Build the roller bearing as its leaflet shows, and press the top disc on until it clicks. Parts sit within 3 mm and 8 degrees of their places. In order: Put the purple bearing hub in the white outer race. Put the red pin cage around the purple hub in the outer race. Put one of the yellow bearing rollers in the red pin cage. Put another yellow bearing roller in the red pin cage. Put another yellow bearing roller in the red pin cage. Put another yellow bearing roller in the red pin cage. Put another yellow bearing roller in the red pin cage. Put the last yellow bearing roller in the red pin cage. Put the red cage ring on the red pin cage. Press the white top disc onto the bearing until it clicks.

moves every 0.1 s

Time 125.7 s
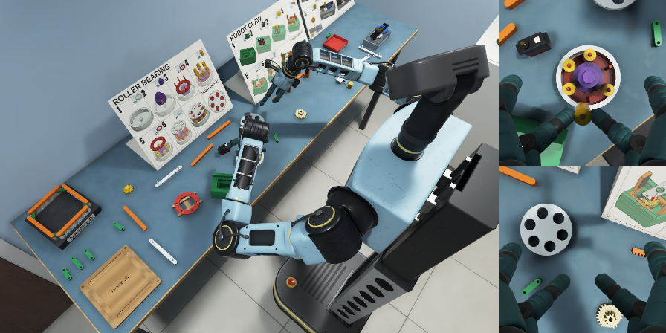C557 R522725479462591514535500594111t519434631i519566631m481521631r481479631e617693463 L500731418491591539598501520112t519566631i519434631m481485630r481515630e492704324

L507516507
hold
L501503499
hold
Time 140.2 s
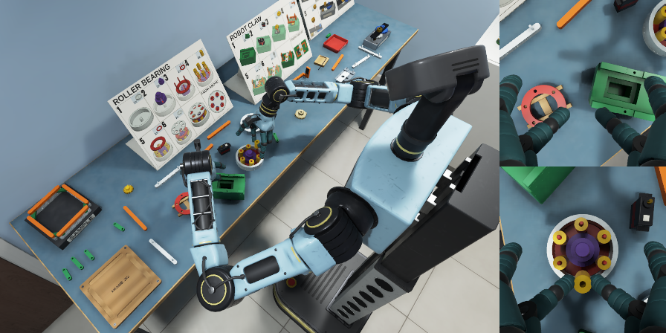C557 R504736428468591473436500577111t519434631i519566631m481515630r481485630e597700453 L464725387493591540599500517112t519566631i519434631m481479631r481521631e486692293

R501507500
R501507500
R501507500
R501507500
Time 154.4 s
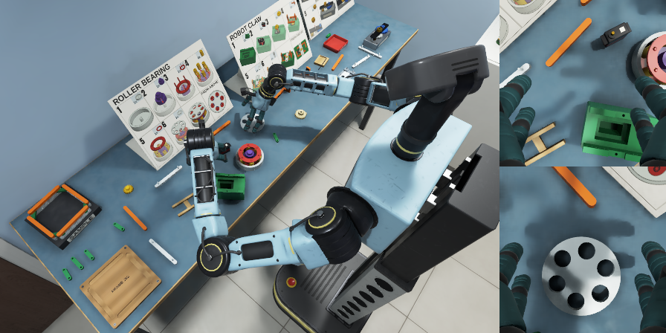C557 R500745468456590497493500600111t519435631i519564631m481564631r481436631e600699455 L463725404495591541599500512098t519557631i519443631m481441631r481559631e485695311

L460499472
L470500479
L482500487
hold
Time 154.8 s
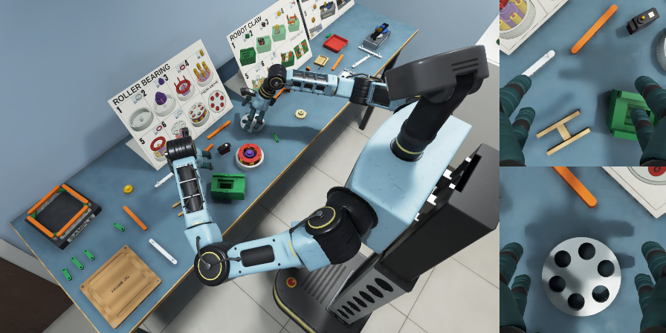C557 R500745468456590497493500600111t519435631i519564631m481564631r481436631e600699455 L453725398495591541599500512098t519557631i519443631m481441631r481559631e484693306

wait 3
R501499499
hold
L502499500
hold
L502499500
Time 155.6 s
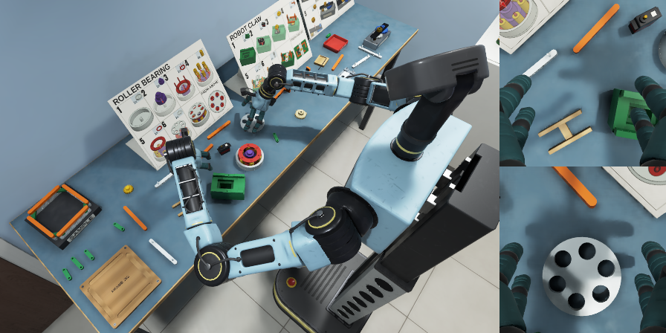C557 R500745468456590497493500600111t519435631i519564631m481564631r481436631e600699455 L453725397495591540599500512098t519557631i519443631m481441631r481559631e484692306

hold
hold
R500506498
R500512498e497507494
R500516498
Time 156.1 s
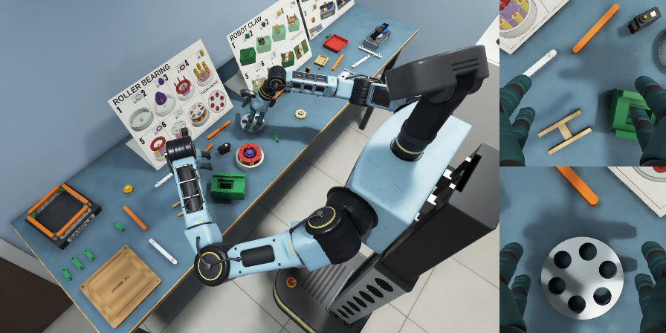C557 R500748468456590497493500600111t519435631i519564631m481564631r481436631e599699454 L453725397495591540599500512098t519557631i519443631m481441631r481559631e484693306

R501515498 L501499500
R501510499
hold
hold
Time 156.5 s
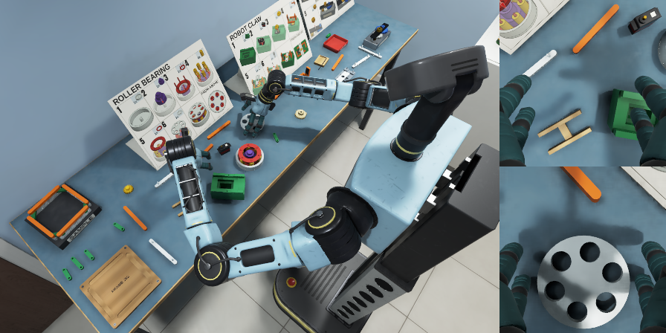C557 R500751467456590497493500600111t519435631i519564631m481564631r481436631e599701453 L453725398495591540599500512098t519557631i519443631m481441631r481559631e484693306

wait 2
Rm500497500r500503500
hold
Rm500497500r500503500
Rm500496500r500504500
Rm500496500r500504500
Rm500495500r500504500
Rm500495500r500505500
Rr500505500
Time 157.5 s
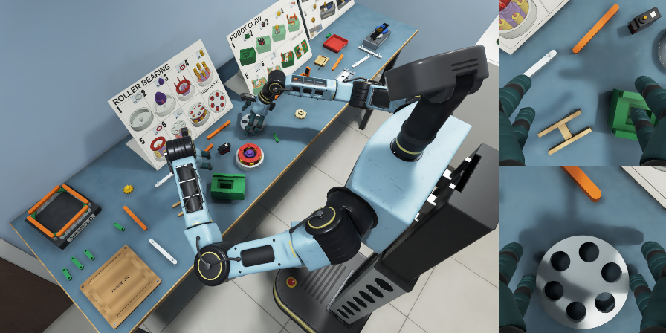C557 R500751467456590497493500600111t519435631i519564631m481556631r481443631e599701453 L453725398495591540599500512098t519557631i519443631m481441631r481559631e484693306

Rm500496500r500505500
Rm500494500r500506500
Rm500493500r500507500
Rm500491500r500508500
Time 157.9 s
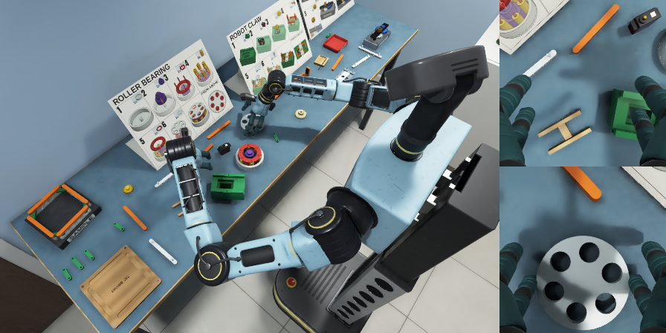C557 R500751467456590497493500600111t519435631i519564631m481555630r481445630e599701453 L453725398495591540599500512098t519557631i519443631m481441631r481559631e484693306

Rm500490501r500510501
Rm500488502r500512502
R501493499
R501481498500501500500
R501467489500502500500
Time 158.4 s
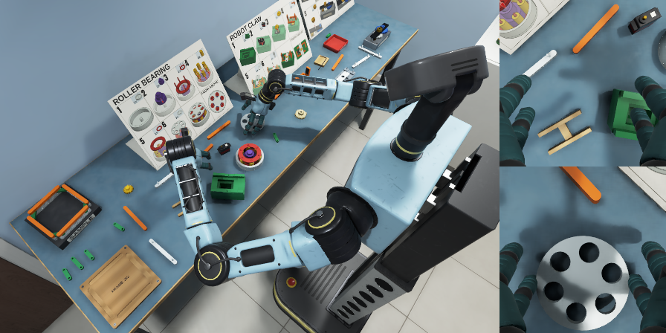C557 R500749467456590497493500600111t519435631i519564631m481555630r481445630e599701454 L453725398495591540599500512098t519557631i519443631m481441631r481559631e484693306

R501457476500503500500
R501456460500505500500
R501462447500507500500
R501472438500508500500
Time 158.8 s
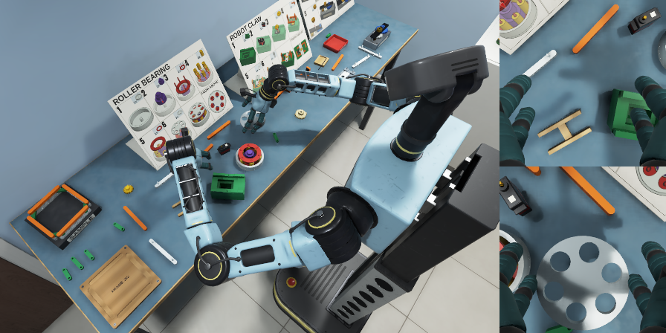C557 R500736457456590500498499600111t519435631i519564631m481555630r481445630e600699455 L453725398495591540599500512098t519557631i519443631m481441631r481559631e484693306

R501482432500508500500e488510487
R502492432499508500500e486513483
R502500436499508500500e485514480
R502508447499507500500
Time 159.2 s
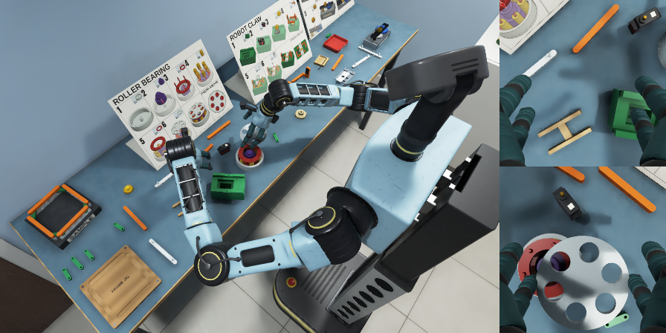C557 R500732435456590504508500600111t519435631i519564631m481554630r481445630e596703450 L453725398495591540599500512098t519557631i519443631m481441631r481559631e484693306

R501513461
R501513476
R502508488500501500500
hold
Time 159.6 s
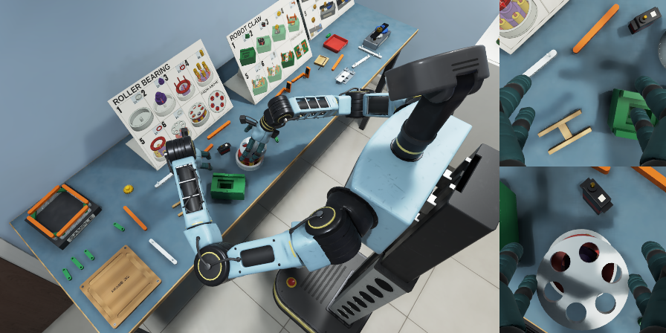C557 R500736425456590505512500599111t519435631i519564631m481554631r481445630e595706447 L453725398495591540599500512098t519557631i519443631m481441631r481559631e484692306

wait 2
R501500500
hold
R499500500
R497501500
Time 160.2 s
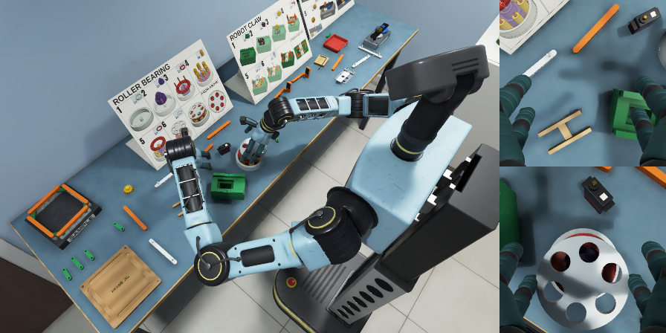C557 R500736425456590506512500599111t519435631i519564631m481554631r481445630e595706446 L453725398495591540599500512098t519557631i519443631m481441631r481559631e484692306

R495501500500500501500
R495501501
R495501501501500502500
R495502501
